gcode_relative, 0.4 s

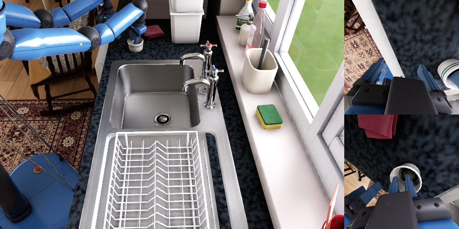R 752 -64 218, 7 34 -94, 1 -94 -34, 20. L 712 85 210, 0 0 -100, 25 -97 0, 94. Camera -98 -1121 1006, 52 48 -71, 68 -73 1

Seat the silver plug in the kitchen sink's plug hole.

T1 G91 G1 X-11.9 Y-38.4 Z44.4 A-1.9 B-1.9 C-3.0 S19.6
